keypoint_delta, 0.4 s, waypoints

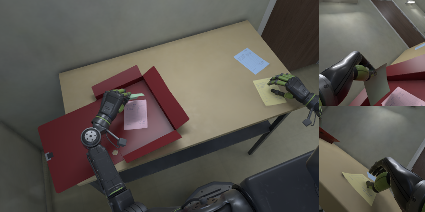R 463 876 593, -56 61 56, -44 -79 42, 25, tips 15 27 124, 21 67 125, 4 67 125, -12 68 122, -28 70 109. L -148 772 497, 35 59 73, -25 81 -54, 0, tips 16 -41 125, 16 -53 126, 6 -45 63, -10 -43 56, -22 -42 51. Base. Camera 904, -3 86 50, 100 4 0

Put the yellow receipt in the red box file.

R500502500503505497497494503t499493501i500500500m500500500r500500500l500500500 L507536471497508491497509493t500486495i502514495r500500500l500500500 B500500500
